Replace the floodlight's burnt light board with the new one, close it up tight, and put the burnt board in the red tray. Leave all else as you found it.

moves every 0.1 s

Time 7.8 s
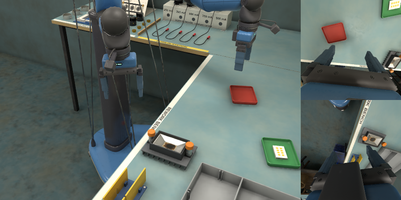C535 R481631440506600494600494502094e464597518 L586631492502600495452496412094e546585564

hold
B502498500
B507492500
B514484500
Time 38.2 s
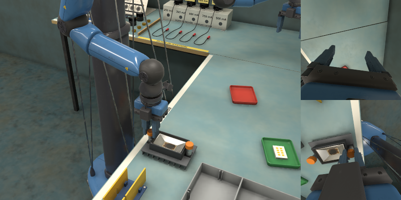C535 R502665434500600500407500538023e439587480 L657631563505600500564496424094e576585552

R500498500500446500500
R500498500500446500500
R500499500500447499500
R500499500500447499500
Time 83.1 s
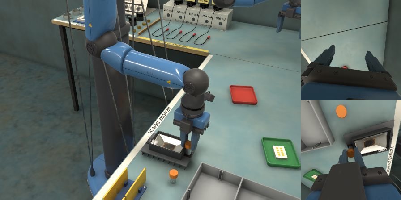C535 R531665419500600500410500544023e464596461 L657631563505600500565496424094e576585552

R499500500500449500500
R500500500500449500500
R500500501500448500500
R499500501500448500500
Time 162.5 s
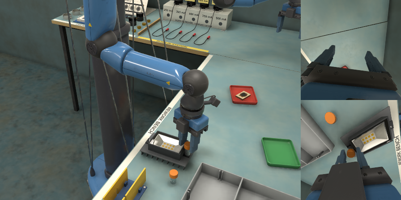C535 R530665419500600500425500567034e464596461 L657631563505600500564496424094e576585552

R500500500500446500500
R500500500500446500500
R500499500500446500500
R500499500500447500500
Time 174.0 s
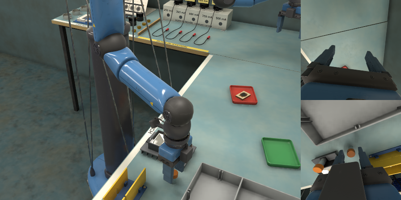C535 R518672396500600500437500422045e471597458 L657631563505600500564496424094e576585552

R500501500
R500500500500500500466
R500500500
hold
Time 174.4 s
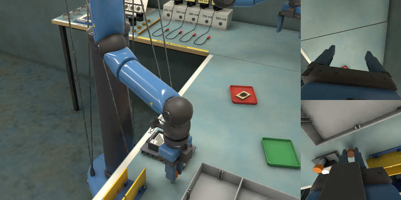C535 R518672396500600500437500422023e471597458 L657631563505600500564496424094e576585552

hold
hold
R500488500500497500500
R499476502500494500500
R495470511500491500500
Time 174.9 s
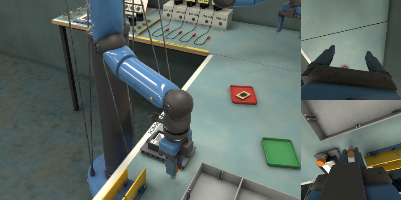C535 R518665397500600500442500418023e470597459 L657631563505600500564496424094e576585552

R490471522500488500500
R485479534500486500500
R481489543501486500500
R479495547501487500500
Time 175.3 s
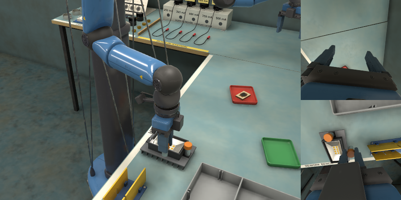C535 R511657413500600500460500408023e460595471 L657631563505600500564496424094e576585552

R479498546500487500500
R480499543500486500500
R483499537501484500500
R490499522501469500500
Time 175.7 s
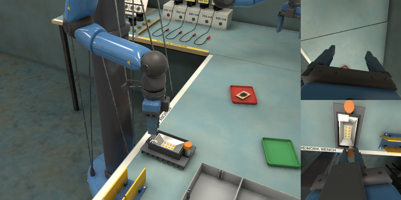C535 R503656430500600500485500401023e443588481 L657631563505600500564496424094e576585552

R497500507500454500500
R501500500500448500500
R500501501500449500500
R496502508500464500500
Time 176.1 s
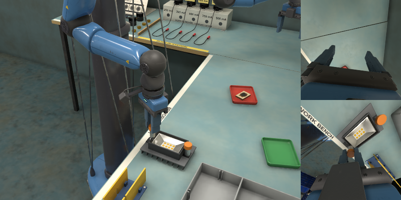C535 R503657431500600500556500417023e441587481 L657631563505600500564496424094e576585552

R493503515500482500500
R495502511500493500500
hold
hold
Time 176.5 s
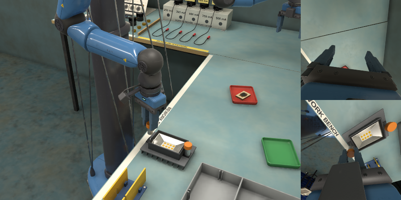C535 R501658435500600500565500424023e437586481 L656631563505600500564496424094e576585552

hold
hold
hold
R500503501
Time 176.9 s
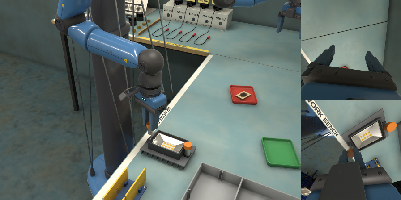C535 R501658435500600500565500424023e437586481 L657631563505600500564496424094e576585552

R500506501
R500510500
R500513500
R500512500
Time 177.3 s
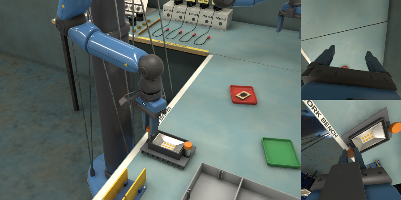C535 R501663435500600500565500424023e438586481 L657631563505600500564496424094e576585552

R501508500
R501505500
R500503500
hold
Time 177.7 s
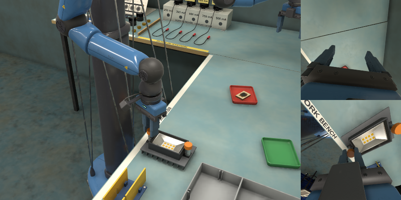C535 R501665435500600500565500424023e438586480 L657631563505600500564496424094e576585552

hold
hold
hold
hold
R500501500500521500500
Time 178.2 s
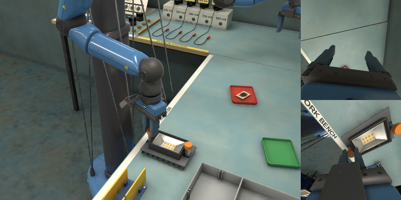C535 R501665435500600500561500421023e438586480 L657631563505600500564496424094e576585552

R500501500500542500500
R500501500500549500500
R500501500500550500500
R500501500500550500500
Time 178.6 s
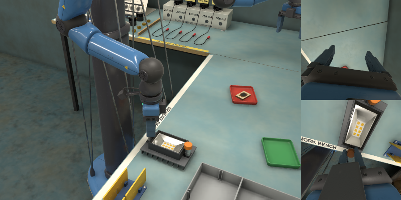C535 R501665435500600500492500400023e438586480 L657631563505600500564496424094e576585552

R500501500500550500500
R500501500500551500500
R500501500500551500500
R500501500500550500500
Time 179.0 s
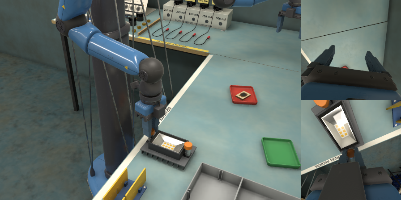C535 R501665435500600500425500434023e438586480 L657631563505600500564496424094e576585552

R500501500500550500500
R500501500500551500500
R500501500500551500500
R500501500500550500500
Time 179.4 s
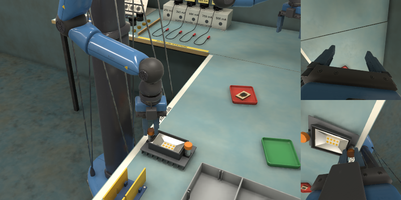C535 R501665435500600500400500505023e438586480 L657631563505600500564496424094e576585552

R500501500500550500500
R500501500500550500500
R500501500500550500500
R500501500500551500500
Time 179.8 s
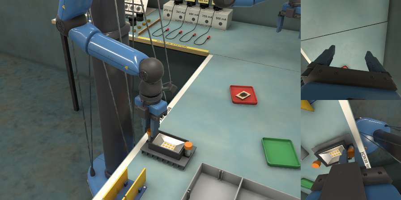C535 R501665435500600500431500572023e438586480 L657631563505600500564496424094e576585552

R500501500500551500500
R500501500500550500500
R500501500500550500500
R500501500500551500500
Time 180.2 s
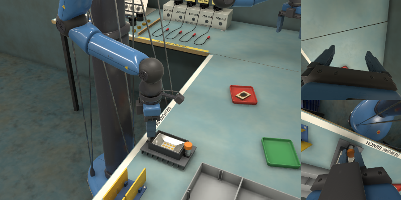C535 R501665435500600500500500600023e438586480 L657631563505600500564496424094e576585552

R500501500500548500511
R500501500500531500500
R500501500500513500500
hold
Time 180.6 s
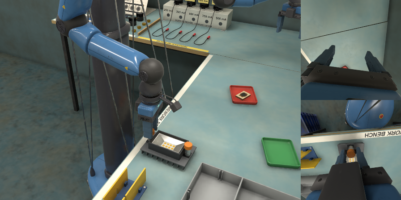C535 R501665435500600500537500593034e438586480 L657631563505600500565496424094e576586552

R501499500500501500500
hold
R500500500
hold
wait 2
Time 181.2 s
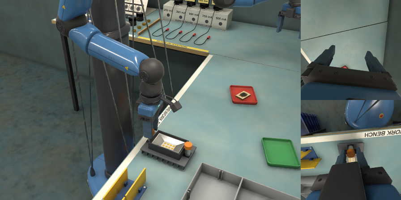C535 R501665435500600500538500593034e438587480 L657631563505600500564496424094e576585552

hold
hold
hold
hold
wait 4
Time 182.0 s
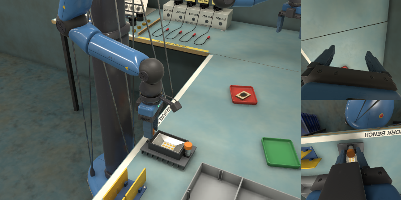C535 R501665435500600500538500593034e438587480 L657631563505600500564496424094e576585552

R500500500500496500500
R499499500500477500500
R499499500500457500500
R499499500500448500500
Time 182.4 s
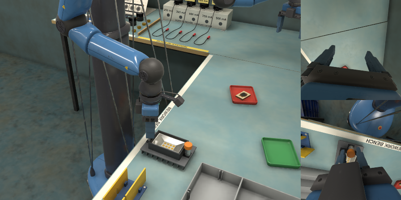C535 R501665435500600500494500600034e438586480 L657631563505600500564496424094e576585552

R500500500500446500500
R500500500500447500500
R500500500501446500500
R500500500501446500500
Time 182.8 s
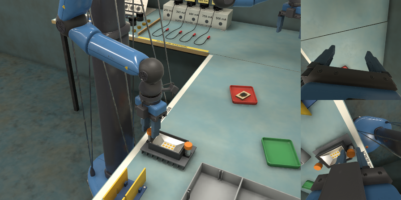C535 R501665435500600500423500563034e438586480 L657631563505600500564496424094e576585552

R500500500500446500500
R500499500500447500500
R500499500500447500500
R500500500500447500500
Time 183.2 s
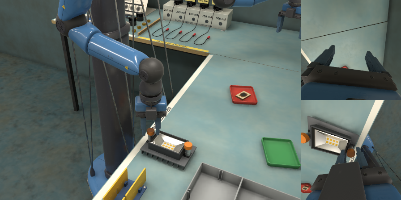C535 R501665435500600500401500487034e438586480 L657631563505600500564496424094e576585552

R499500500500446500500
R499500500500446500500
R500500500501447500500
R500500500501446500500
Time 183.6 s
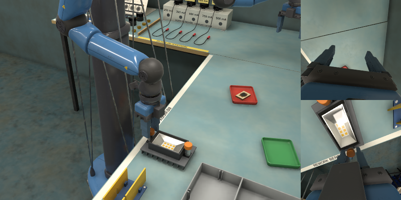C535 R501665435500600500443500418034e438586480 L657631563505600500564496424094e576585552

R500500500500446500500
R500500500500447500500
R500500500500446500500
R500499500500446500500
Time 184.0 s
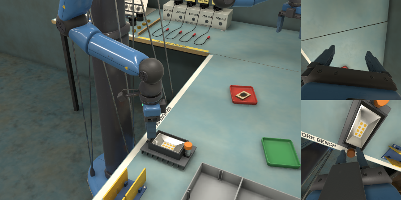C535 R501665435500600500521500402034e438586480 L657631563505600500564496424094e576585552

R500499500500447500500
R500500500500447499500
R500500500500446499500
R500500500500446500500
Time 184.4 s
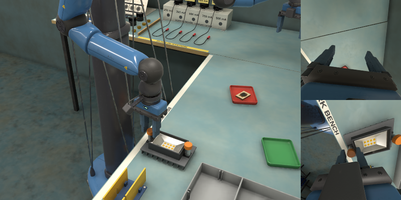C535 R501665435500600500586500449034e438586480 L657631563505600500564496424094e576585552

R500500500500446500500
R500500500500446500500
R500500500500447500500
R500500499500447500500
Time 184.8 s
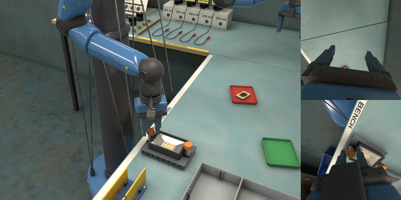C535 R501665435500600500596500529034e438586480 L657631563505600500564496424094e576585552

R499499499500450500466
R500499500500467500500
R500500500500486500500
R500500500
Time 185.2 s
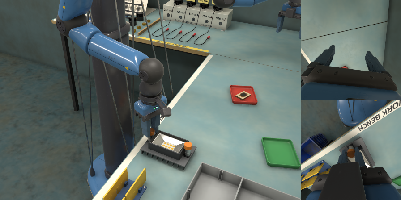C535 R501665435500600500576500565024e438587480 L657631563505600500564496424094e576585552

hold
hold
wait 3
R500500500500523500500
R500500500500546500500
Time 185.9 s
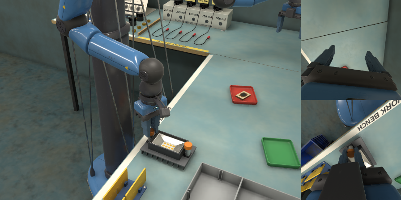C535 R501665435500600500585500553023e438587480 L657631563505600500564496424094e576585552

R500500500500553500500
R500500500500553500500
R500500500499554500500
R500500500499554500500
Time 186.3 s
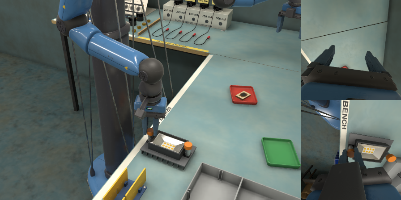C535 R501665435500600500597500474023e438586480 L657631563505600500564496424094e576585552

R500500500500554500500
R500500500500553500500
R500500500500553500500
R500500500500554500500
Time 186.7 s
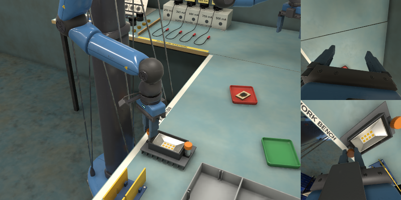C535 R501665435500600500547500412023e438586480 L657631563505600500564496424094e576585552

R500500500500554500500
R500500500500554500500
R499500500500554500500
R499500500500554500500
